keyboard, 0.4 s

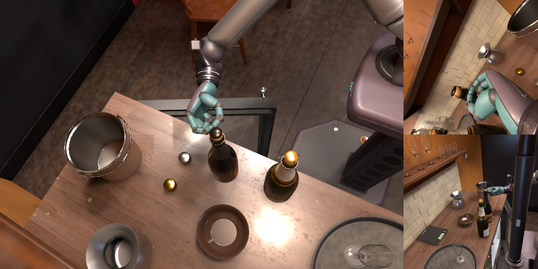R -64 658 278, 51 -5 -86, -83 24 -51, 0, tips 18 39 106, 20 50 106, 6 44 64, -10 41 57, -21 40 52. Camera 1855, -13 92 38, 99 14 0

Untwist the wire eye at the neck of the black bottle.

> a3 s1 k11 j28 middle 0 1 0 ring -1 1 -1 little -1 1 -1
